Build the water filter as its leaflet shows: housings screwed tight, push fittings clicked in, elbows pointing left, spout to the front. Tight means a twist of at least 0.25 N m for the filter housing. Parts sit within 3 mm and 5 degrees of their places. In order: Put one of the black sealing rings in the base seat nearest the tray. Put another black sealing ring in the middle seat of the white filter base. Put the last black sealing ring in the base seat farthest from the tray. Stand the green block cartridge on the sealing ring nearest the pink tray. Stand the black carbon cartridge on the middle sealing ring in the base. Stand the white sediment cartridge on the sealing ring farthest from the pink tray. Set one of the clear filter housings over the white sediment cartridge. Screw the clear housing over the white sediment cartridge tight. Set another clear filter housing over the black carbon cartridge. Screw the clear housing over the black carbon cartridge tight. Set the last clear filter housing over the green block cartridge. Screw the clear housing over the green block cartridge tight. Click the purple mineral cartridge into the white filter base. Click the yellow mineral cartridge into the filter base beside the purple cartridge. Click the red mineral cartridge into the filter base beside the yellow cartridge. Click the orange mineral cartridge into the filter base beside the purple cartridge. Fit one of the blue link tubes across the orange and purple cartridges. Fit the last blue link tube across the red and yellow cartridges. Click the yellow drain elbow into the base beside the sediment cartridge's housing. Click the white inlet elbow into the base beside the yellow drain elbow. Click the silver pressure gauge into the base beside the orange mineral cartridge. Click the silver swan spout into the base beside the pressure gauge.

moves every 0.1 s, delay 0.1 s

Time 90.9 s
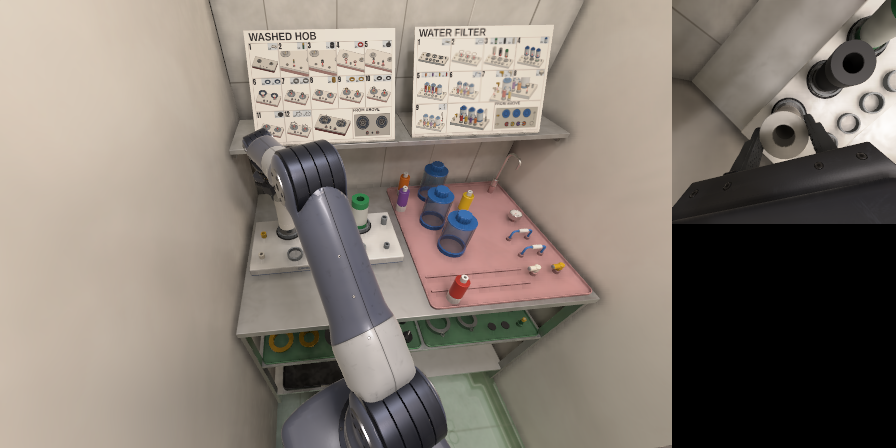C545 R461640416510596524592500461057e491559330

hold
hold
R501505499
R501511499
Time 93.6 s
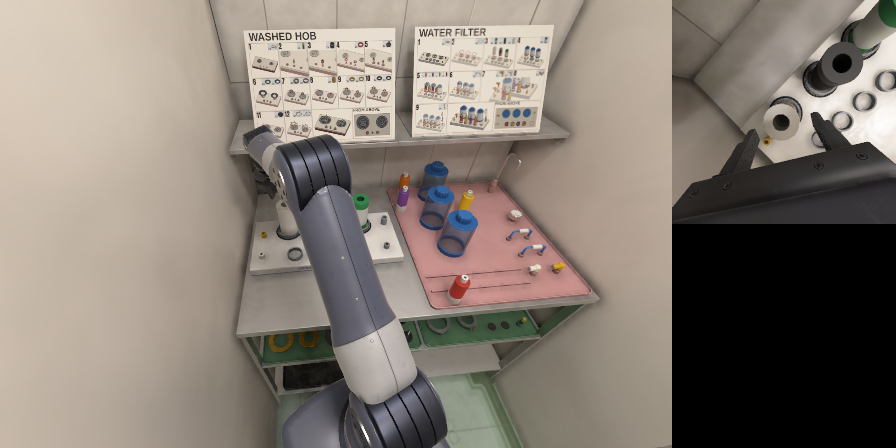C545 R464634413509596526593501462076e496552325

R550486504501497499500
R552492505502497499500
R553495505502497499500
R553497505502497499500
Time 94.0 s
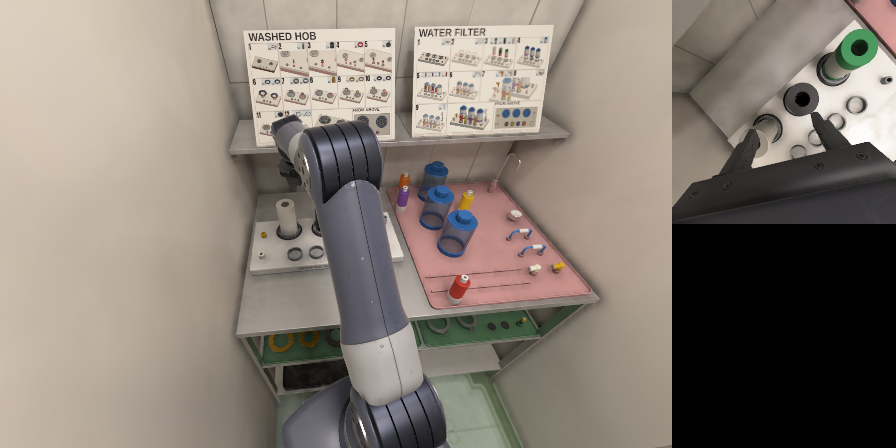C545 R486629415510595529594501467076e506546322

R553497506502497499500
R553498506502497499500
R553499506502497500500
R553499505502498500500
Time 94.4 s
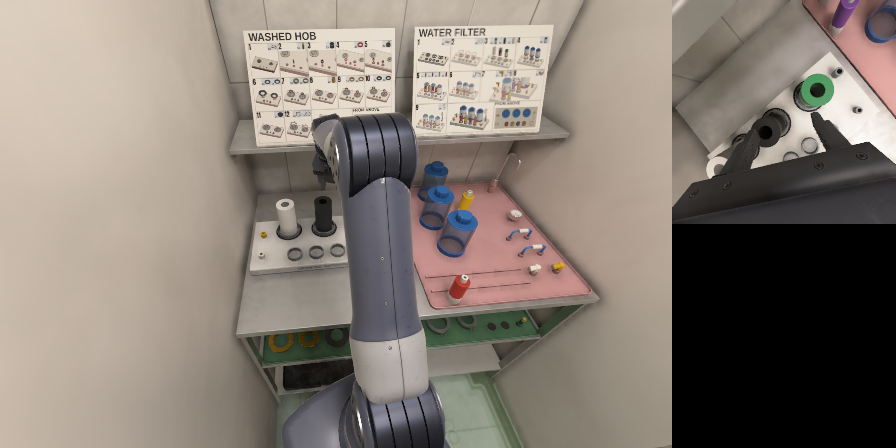C545 R506629417509595531596500471076e514544321

R553499505502498499500
R553499506502497499500
R552499506502497499500
R552499506502497499500
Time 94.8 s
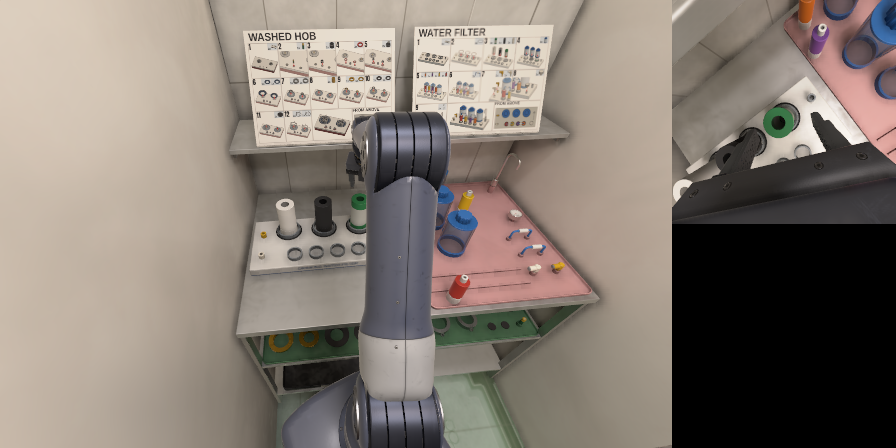C545 R529629420508594534597501475076e523544321

R552500506502497499500
R552501506502498499500
R552500506502498499500
R552501506502497500500
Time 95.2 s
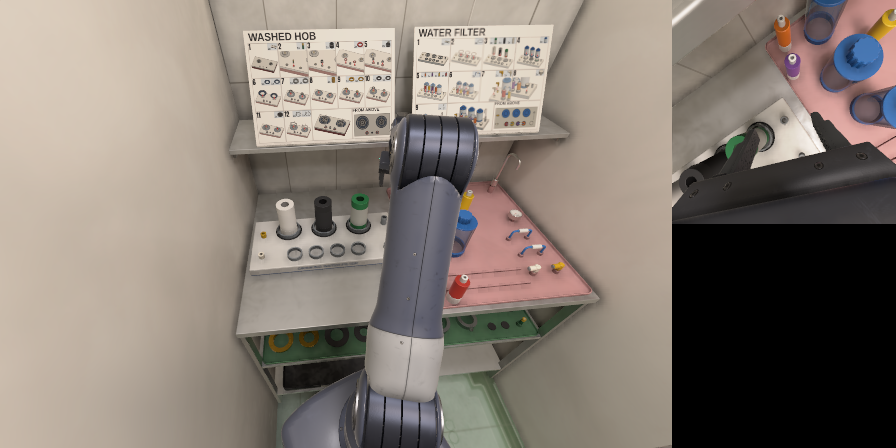C545 R552629423508592537598500479076e533546323

R552501507502497500500
R552502507502497499500
R551503507502497499500
R548505508502498499500
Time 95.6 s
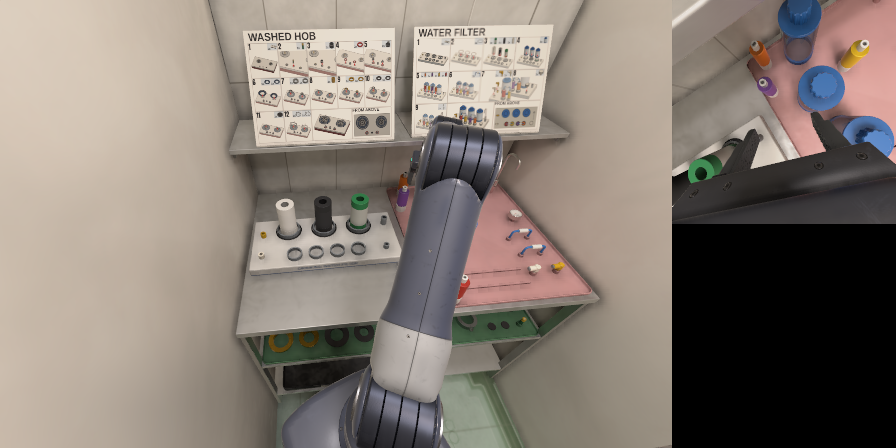C545 R575630426507591540599500484076e544551327

R539509508502498499500
R529512509
R517512507
R507511505
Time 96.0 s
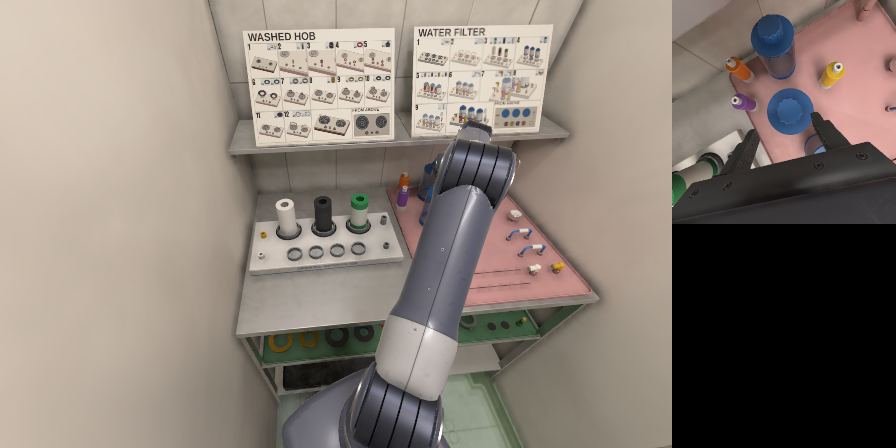C545 R593634430506590542599500487076e553560332

R502506502501500500500
hold
hold
hold
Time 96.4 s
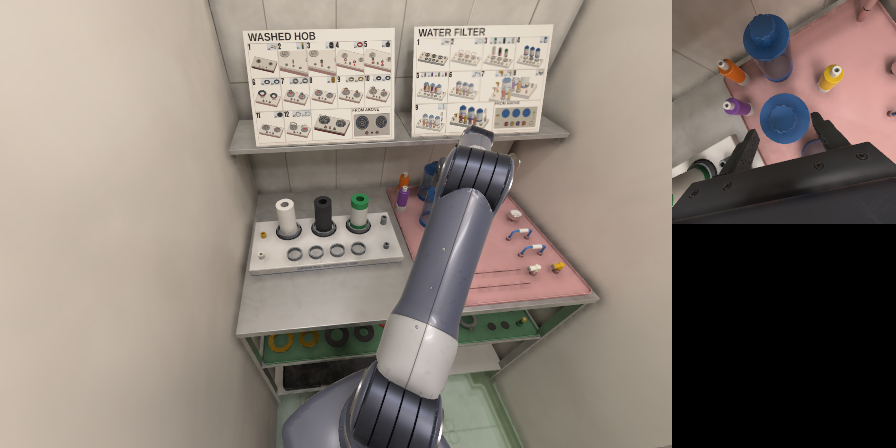C545 R595637431506590543599500487076e555563333

hold
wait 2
R498499500
hold
hold
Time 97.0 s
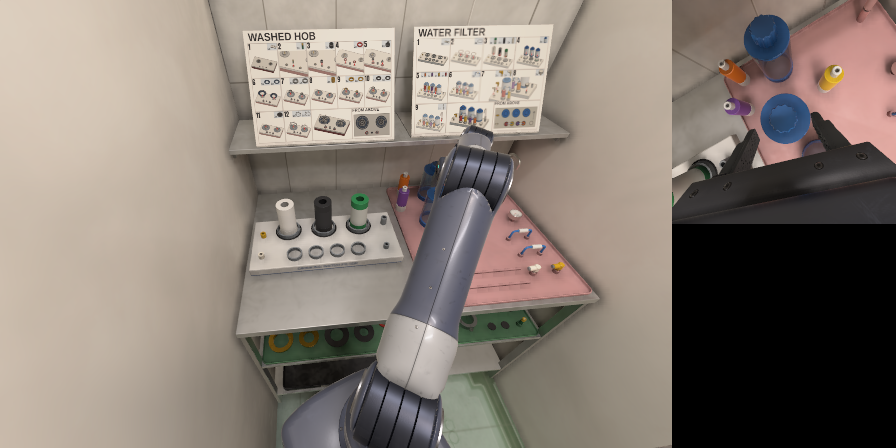C545 R595637431506590543599500487076e555563333

hold
R500506502500500500494
R500513506
R500518508
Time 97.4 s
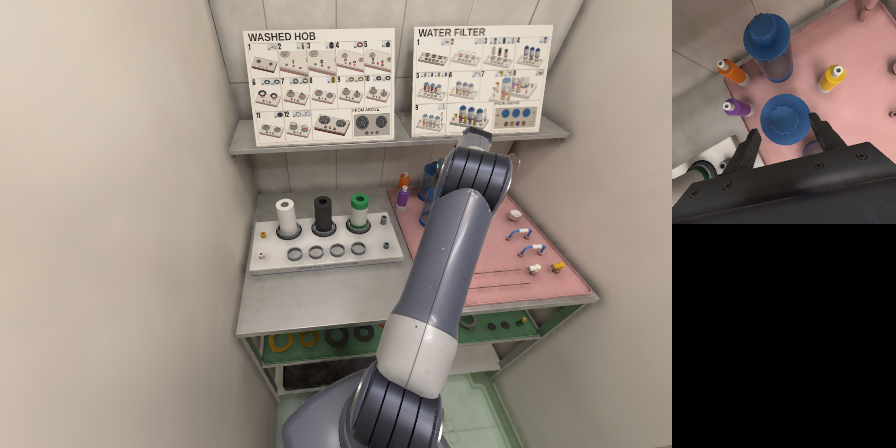C545 R595640433506590543599500487070e555565335

R500519508
R500515506
R500509504
R500504502
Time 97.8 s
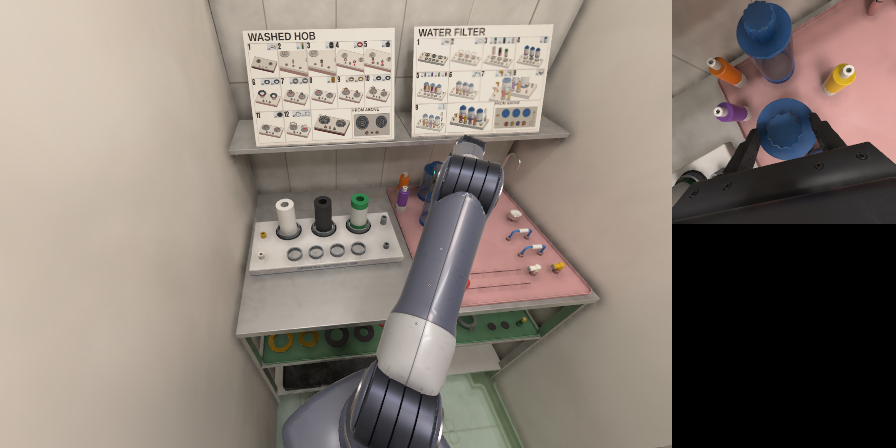C545 R595646436506590543599500487070e556569338

hold
hold
hold
R499498499500500500466
hold
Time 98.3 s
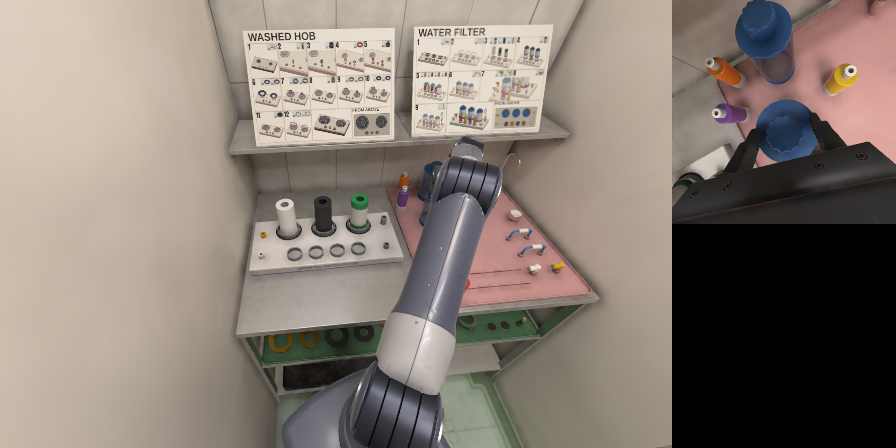C545 R595647436506590543599500487070e556570338

R500499499
hold
hold
hold
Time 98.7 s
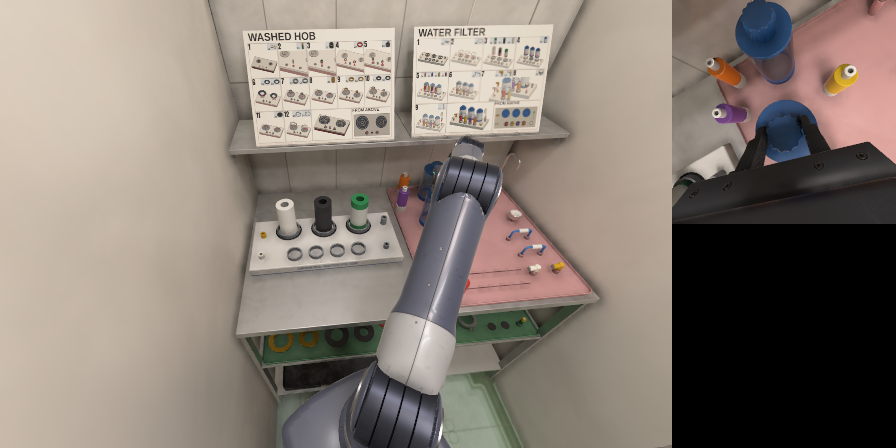C545 R595647436506590543599500487047e556570338

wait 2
R498488498
R496475497
R487463492501498500500
R476458486501496500500
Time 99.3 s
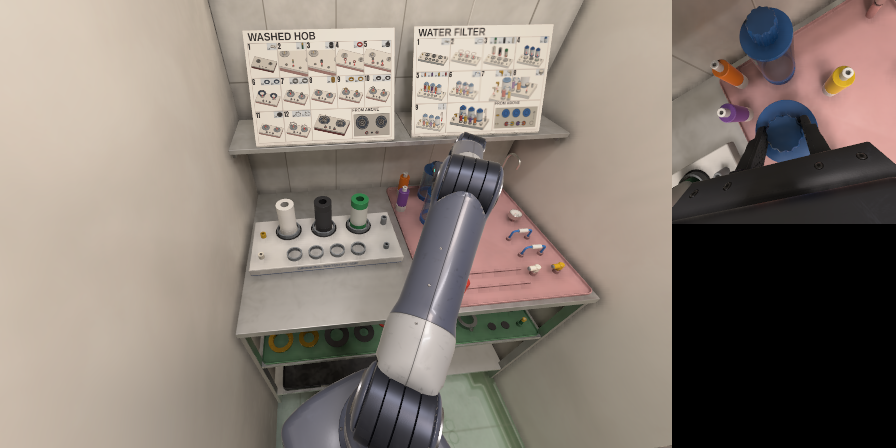C545 R594642436506590542599500487047e555568337

R467458482500495500500
R463461481500495500500
R460463481500495500500
R460464482500495500500
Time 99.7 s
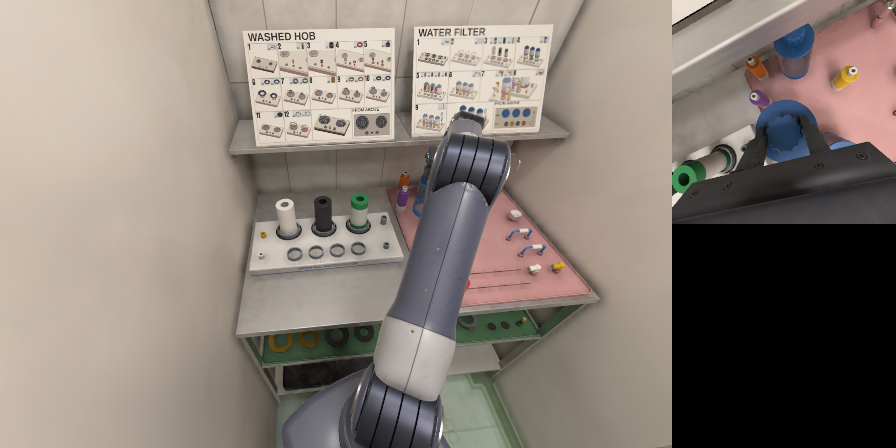C545 R579623428503590543600500494047e545551325

R458465484500495500500
R457467485500494500500
R456469486500494500500
R454470486499494500500
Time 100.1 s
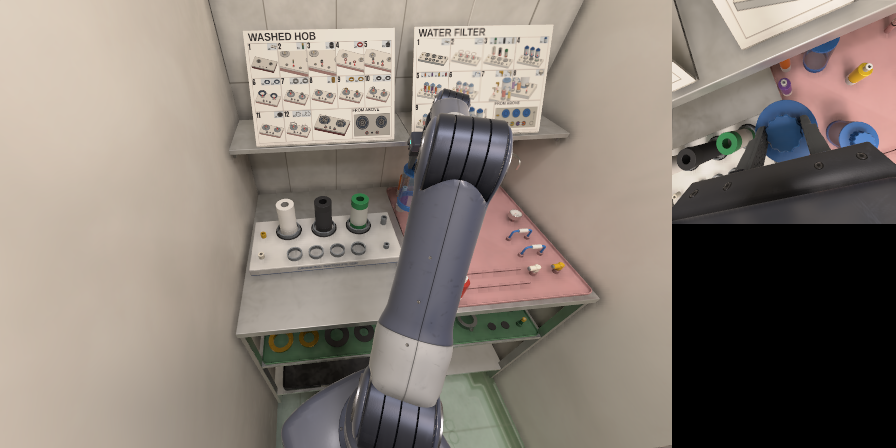C545 R563611423500590543600499502047e538543318

R452473487499494500500
R451476488500494500500
R449481490500495501500
R447486491500494501500
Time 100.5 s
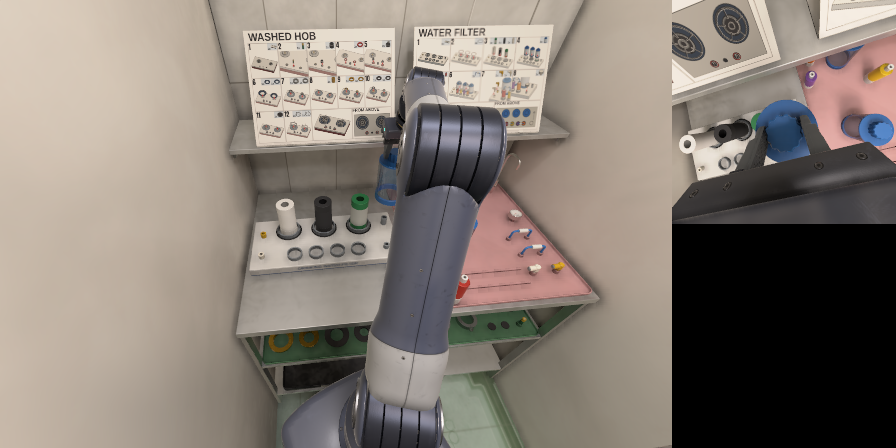C545 R539598417496590543599499512047e528536308

R446491492500494500500
R446494492500494500500
R445497492500494500500
R446498492500494500500
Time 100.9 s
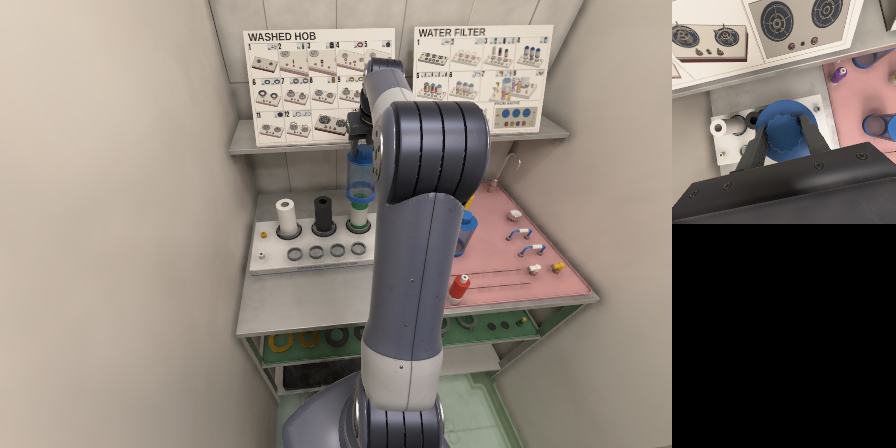C545 R515595414492591542598500520047e521535305

R446498492499495500500
R446499492499495501500
R445500494500494501500
R445501497501494500500
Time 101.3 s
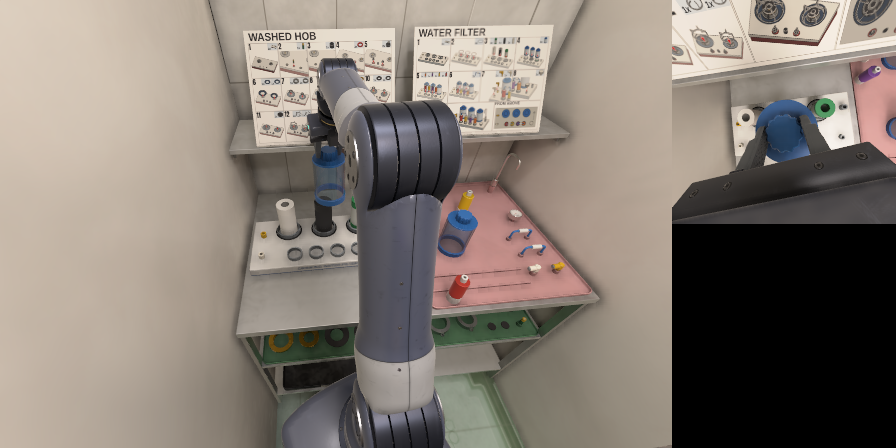C545 R494595411489591540596500527047e516535305

R447502503501494500500
R449505508500495501500
R457509510500496501500
R468512509501497501500
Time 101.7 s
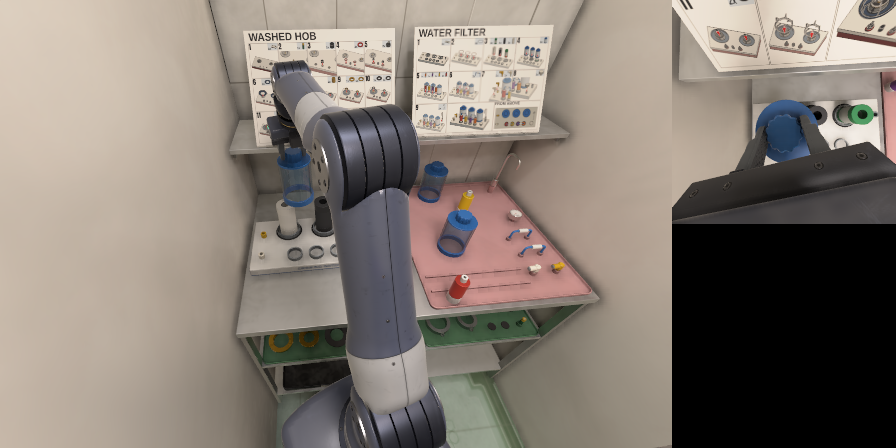C545 R470597412486591539594500535047e507539310

R481512505
R492511502501499500500
R499506500
hold
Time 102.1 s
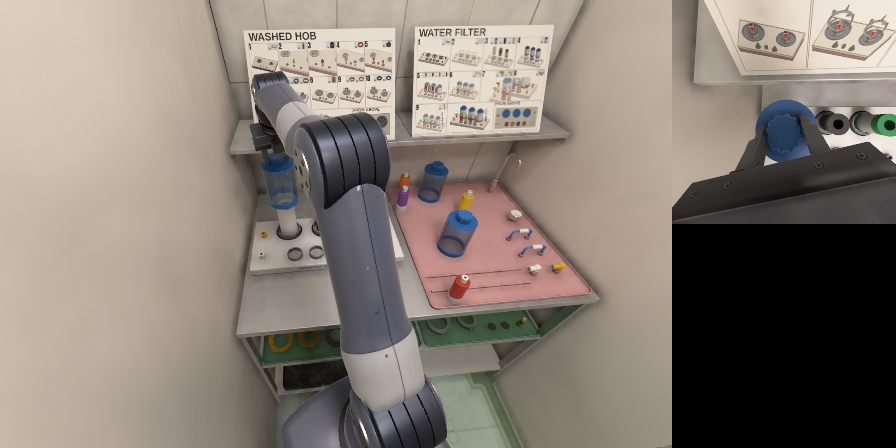C545 R460603415484590540592500538047e503543315

hold
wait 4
R502499499
hold
R502498498
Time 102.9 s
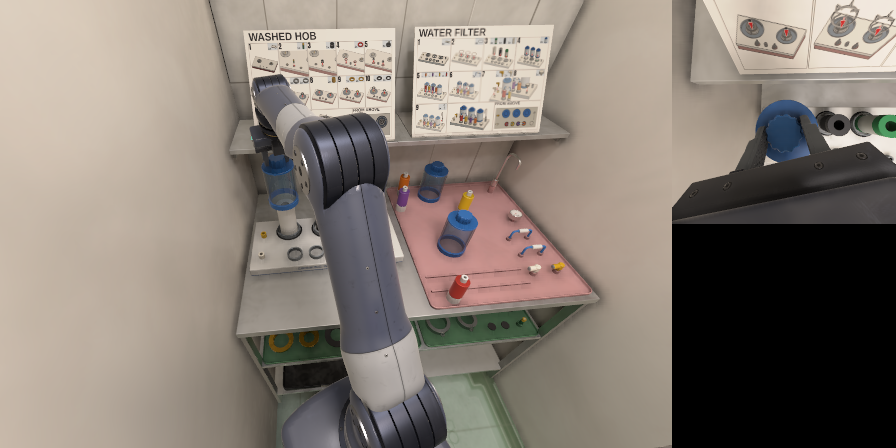C545 R460603416484590540592500538047e503543315

hold
R501498499
R501500500
R501508500
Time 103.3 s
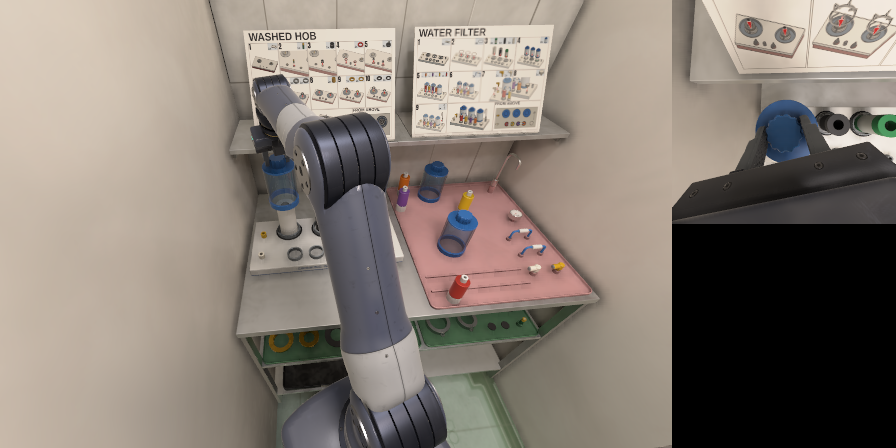C545 R460603416484590540592500538047e503543315

R501518500
R501528500
R501535499
R501538499
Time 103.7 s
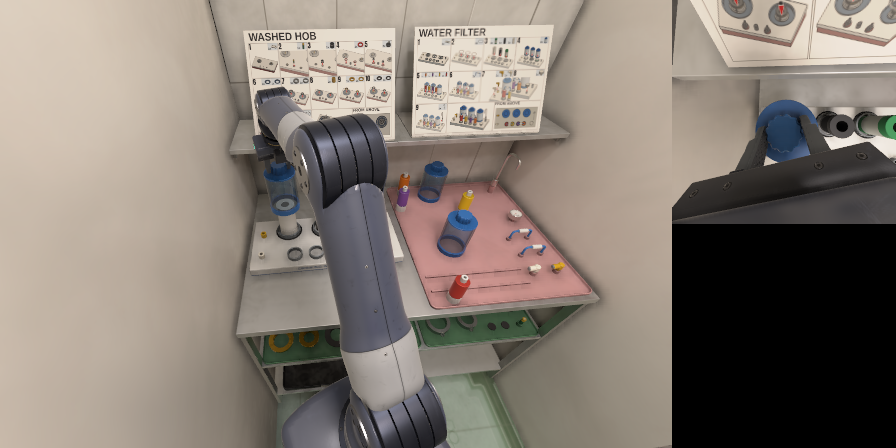C545 R460613416484590540592500538047e502544317

R501537499
R501534499
R501528499
R501520498
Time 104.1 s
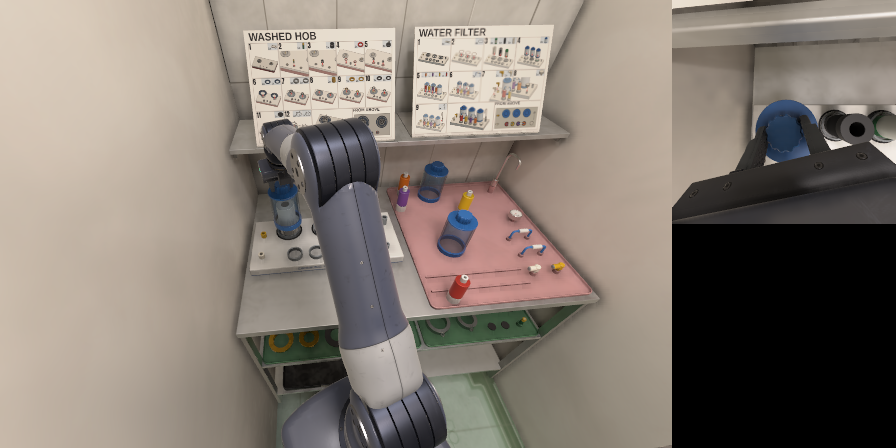C545 R460630416484590540593500538047e500547321

R501511498
R501505499
hold
hold
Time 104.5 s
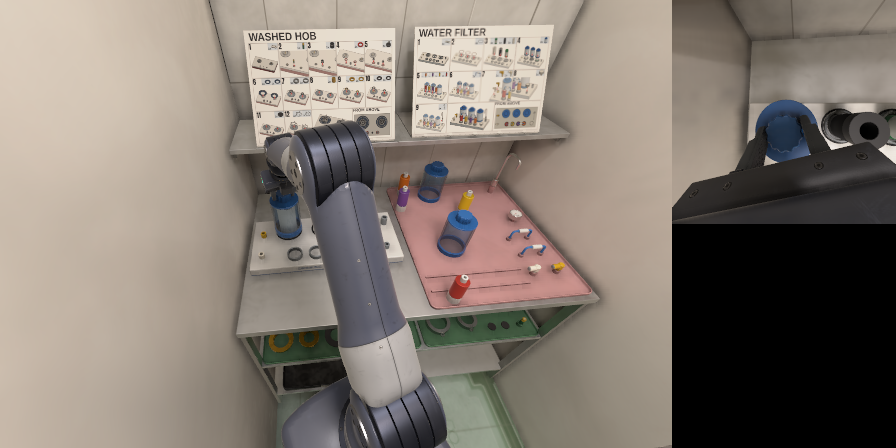C545 R460635416484590540593500538047e500548322

R501500499500500500540
R501500499500500500540
R501499499500500500540
R501499499500500500540
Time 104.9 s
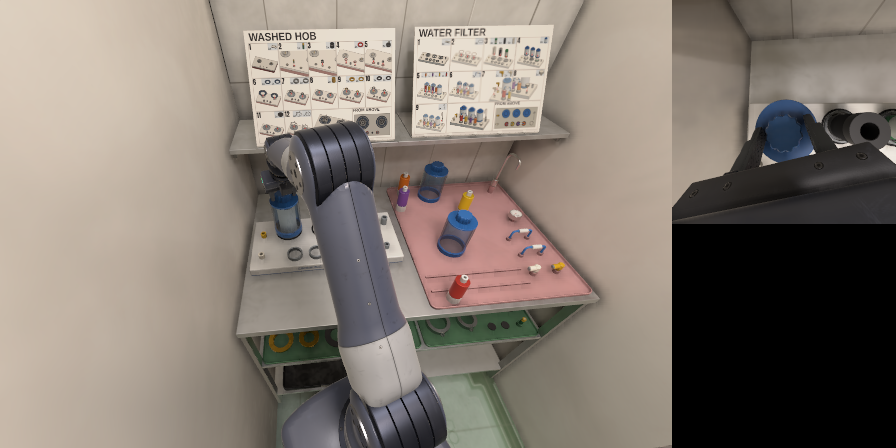C545 R460635416484590540592500538061e500548322

R501499499500500500536
hold
hold
hold
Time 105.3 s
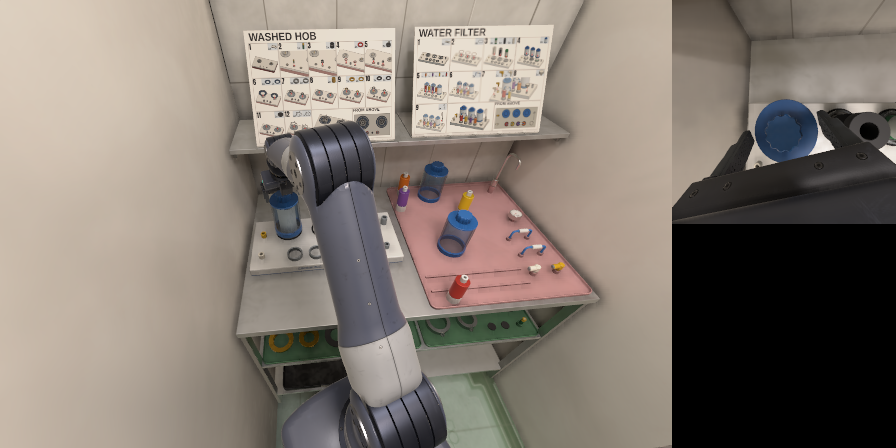C545 R460635416484590540593500538102e500548322

hold
R501502499496499499500
R501506499492498497500
R501510499489497495500
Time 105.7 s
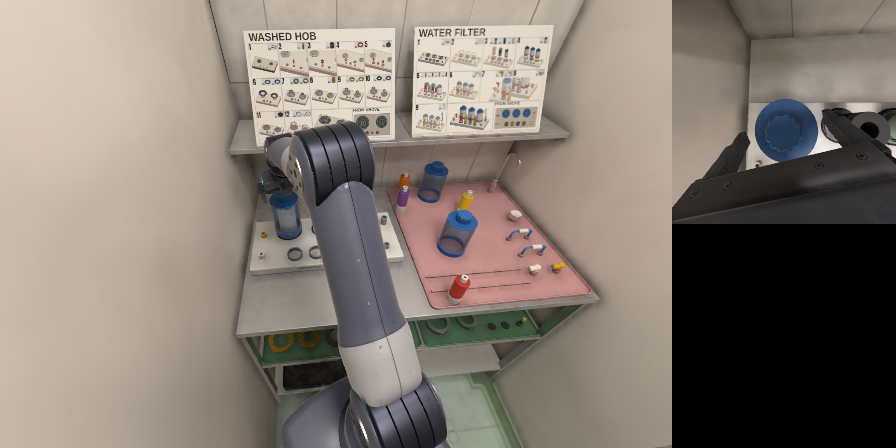C545 R460635416484591538592500539106e500549323

R501512497486497494500
R501513497485497493500
R501513497485497493500
R502515497487497493500
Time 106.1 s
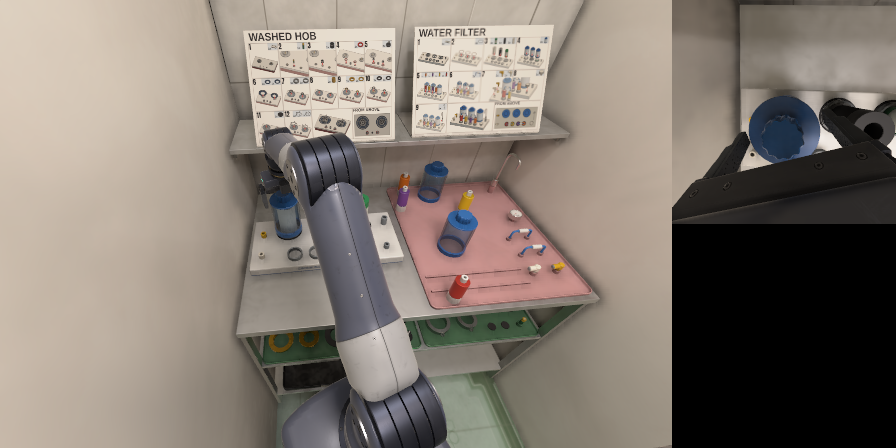C545 R460641415491598518590500543106e497557331

R502517498489497494500
R501515498493498497500
R501512499497500499500
R501506499
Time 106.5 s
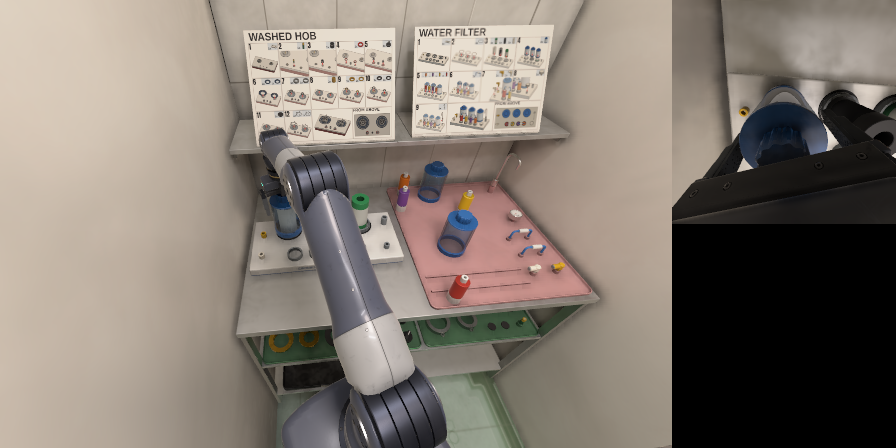C545 R461648415499600501589500546106e493568338

R501502500500500500500
hold
hold
R500499499
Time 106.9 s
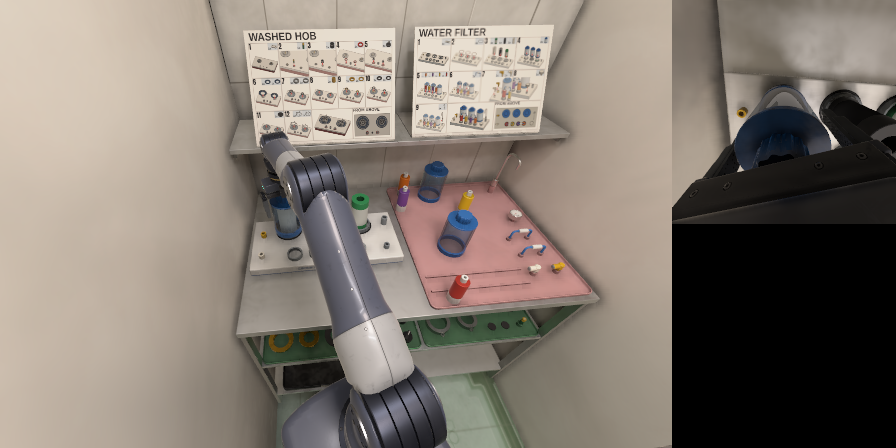C545 R461649415499600501589500546106e493569339

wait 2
R501499499
R501499499500503500479
R501499499500510500500
R501499500500523500500
R501499500500540500500
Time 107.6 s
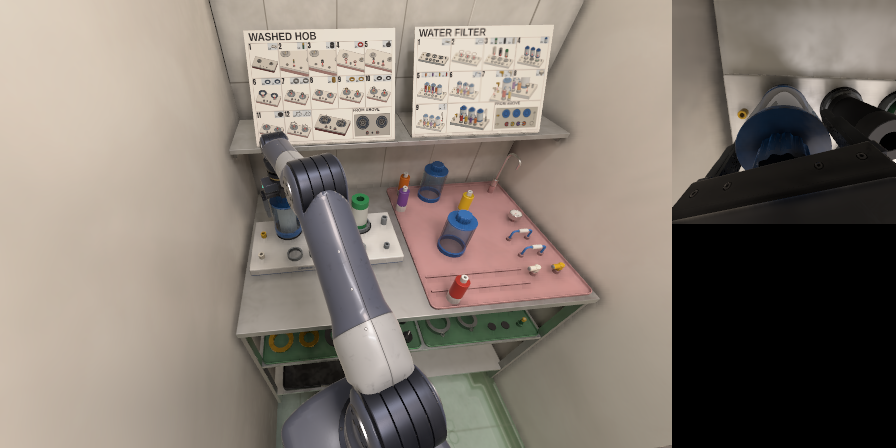C545 R461649415499600501592500540097e493569339

R501500500500551500500
R501500500500554500500
R501500500500554500493
R501499500500554500500
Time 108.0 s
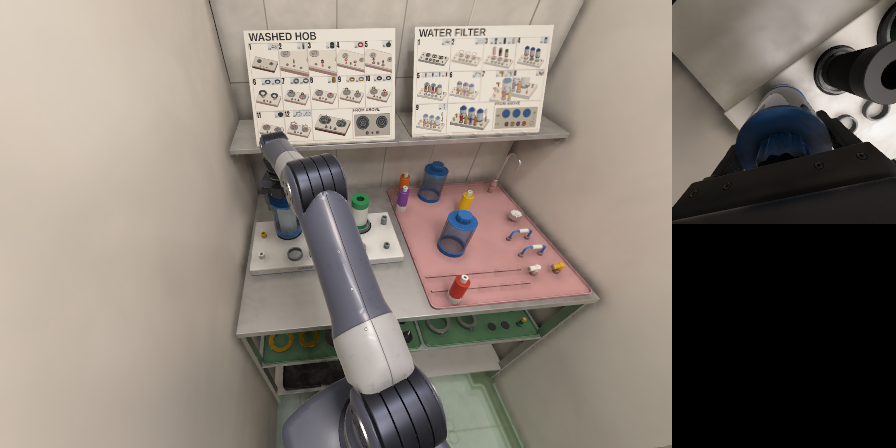C545 R460649415499600501592501462091e493569339

R501499500500554500500
R501499500500554500500
R501499500500554500500
R501499500500554500500
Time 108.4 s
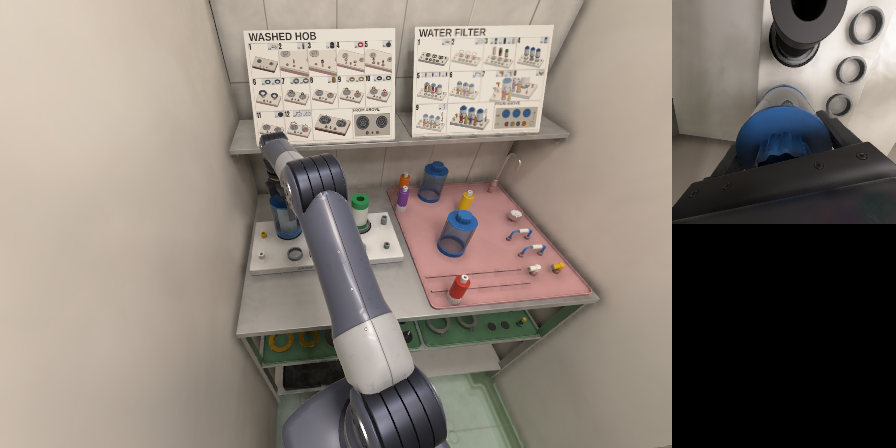C545 R460650415499600501544501410091e493569339

R501499500500554500500
R501499500500554500500
R501499500500554500500
R501499500500554500500
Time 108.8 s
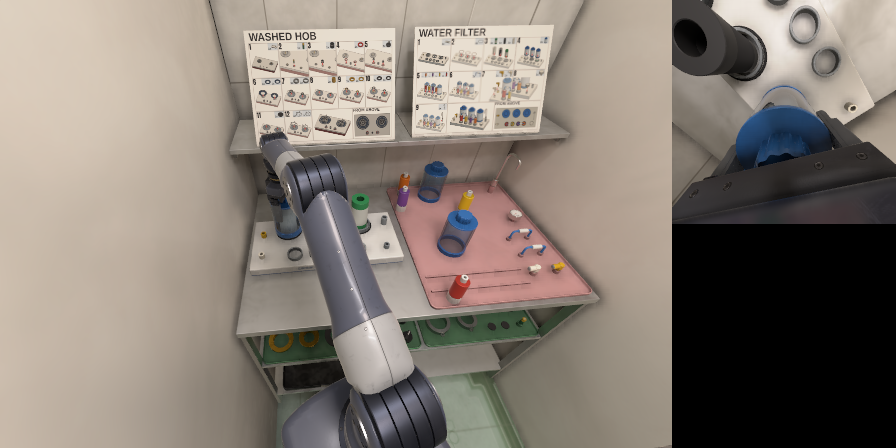C545 R460650415500600501464500407091e493569339

R501499500500542500500
R501499500500520500500
hold
hold
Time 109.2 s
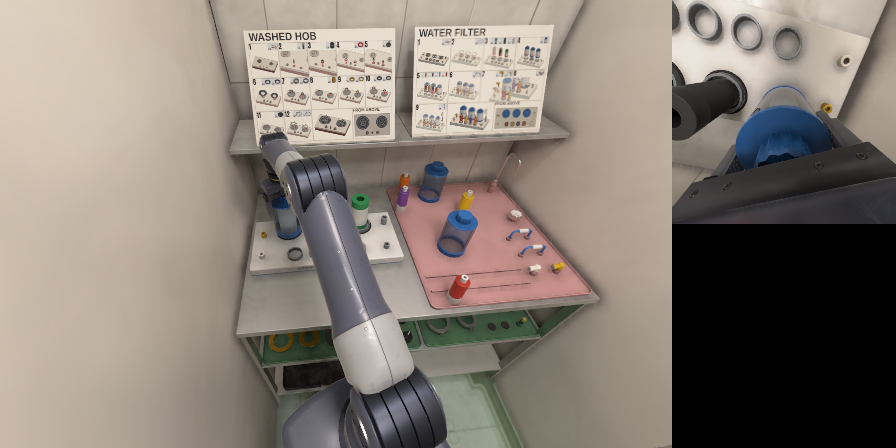C545 R460650415500600501418500442091e493569339

R501499500500493500514
R501499500500483500513
R501499500500467500500
R501499499500453500500
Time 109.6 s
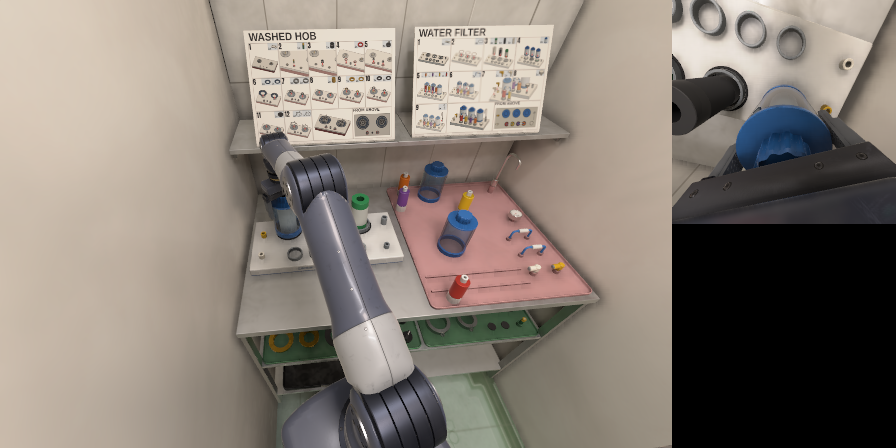C545 R461650415500600501430500429104e493570339

R501499499500448500500
R501499499500447500500
R501500499500446500500
R501499499500446500500
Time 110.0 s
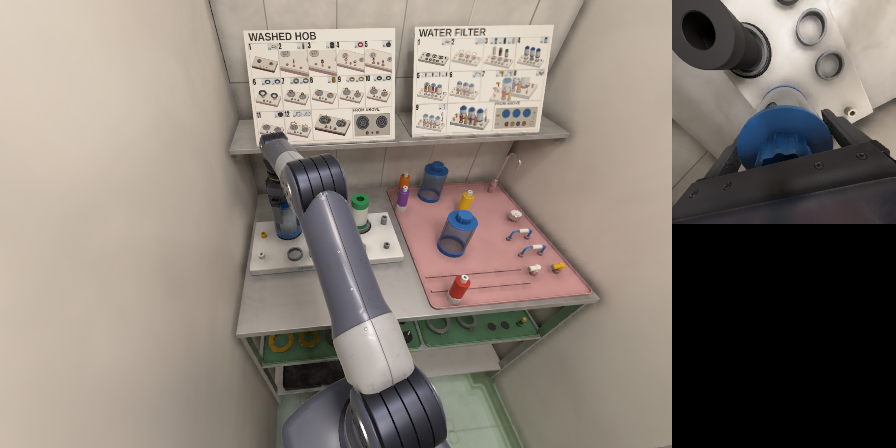C545 R461650415500600501502501400104e493569339

R500499499500447500500
R500499499500447500500
R501499499500446500500
R501499499500446500500
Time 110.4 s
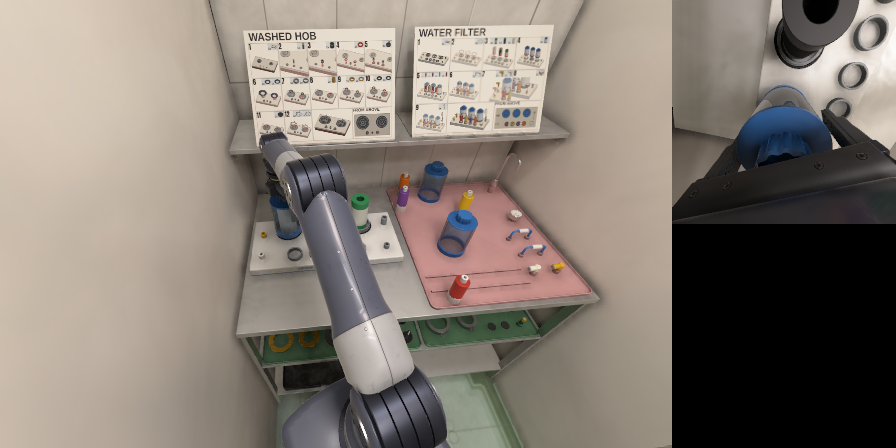C545 R461650415500600501574501433104e493569339

R501499499500446500500
R501500499500446500500
R501500500500446500500
R501499500500446500500
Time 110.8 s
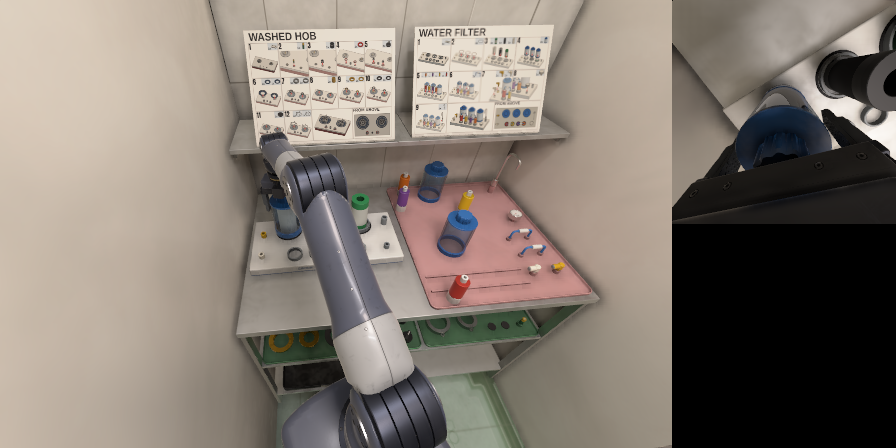C545 R461650415499600501600501498104e493569339

R501499499500446500500
R501499499500446500500
R500499499500446499500
R500499499500446499500
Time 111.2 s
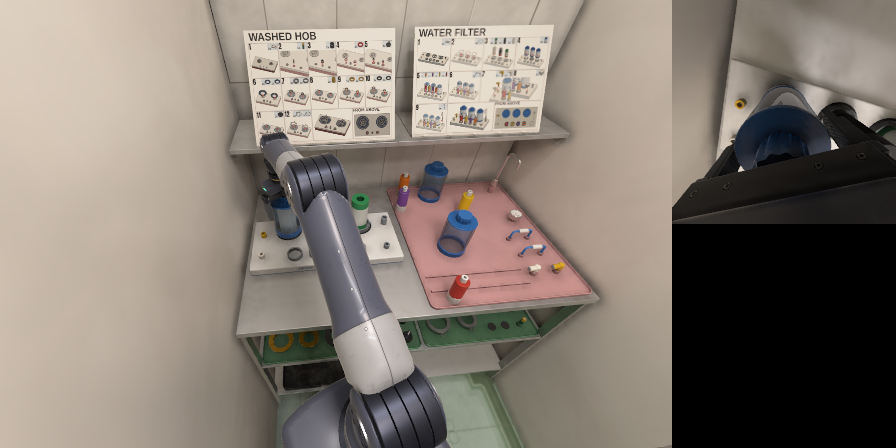C545 R461650415499600501570500572104e493569339

R500499499500446500500
R501499500500447500500
R501499500500446500500
R501500499500447500500
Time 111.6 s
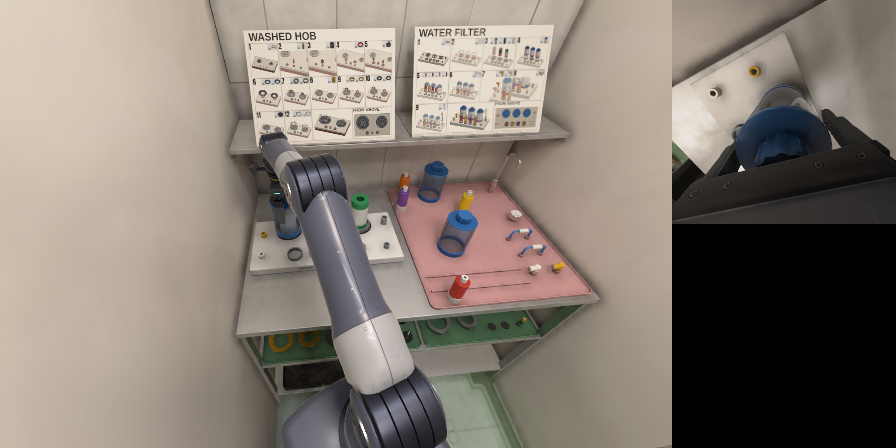C545 R461650415500600501485499599104e493569339

R501499499500446500500
R501499499500446500500
R501499499500446500500
R501499499500447500500
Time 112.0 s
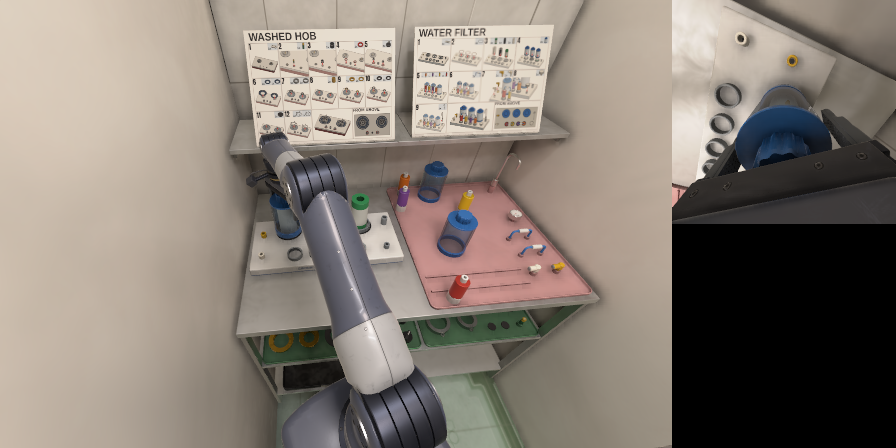C545 R461650415500600501423499564104e493569339

R501499500500446500500
R500499500500450500500
R500500499500469500500
hold
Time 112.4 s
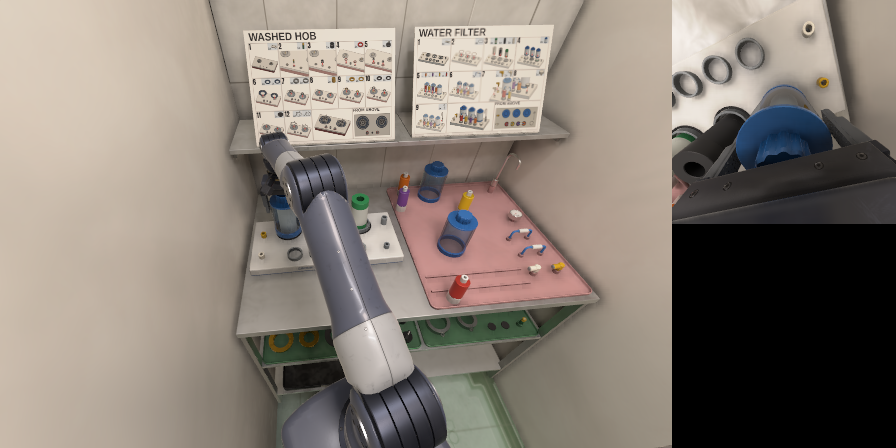C545 R461650415500600501401500490104e493570339

R501499499
hold
R501499500500501500481
R501499500500506500500
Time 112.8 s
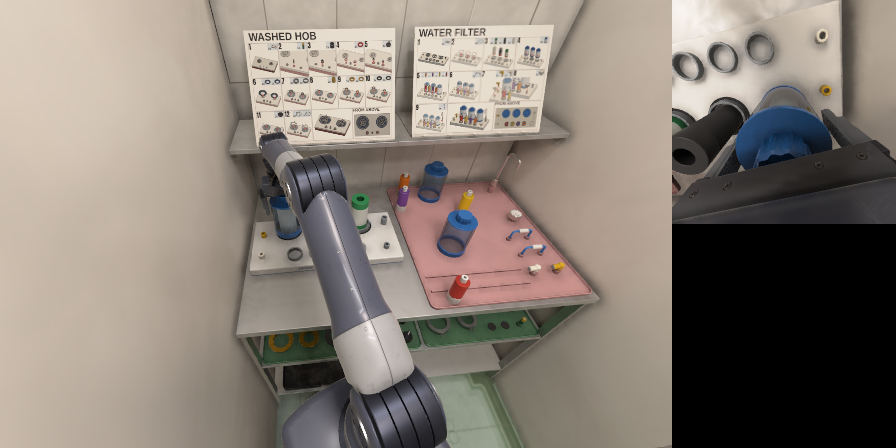C545 R461650415500600501402500481104e493569339

R501499499500515501500
R501499499500532500500
R501499499500547500500
R501499499500553500492
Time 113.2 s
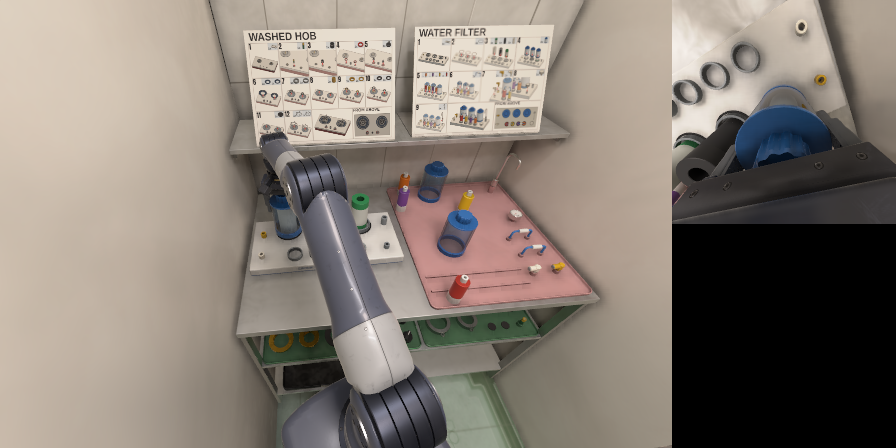C545 R461650415500600501403499526092e493569339

R501499499500554500500
R501499499500553500500
R501499499500553500500
R501499499500554500500
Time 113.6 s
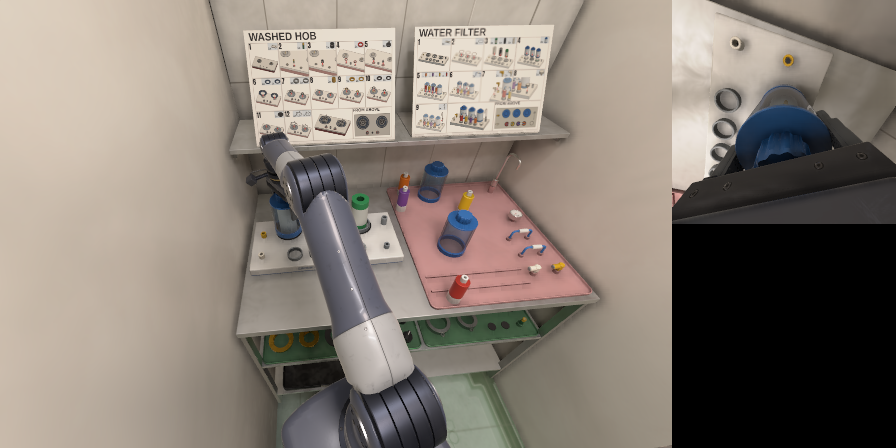C545 R461650415499600501444499583092e493569339

R501499499500554500500
R501499500500553500500
R501499500500554500500
R501499500500554500500
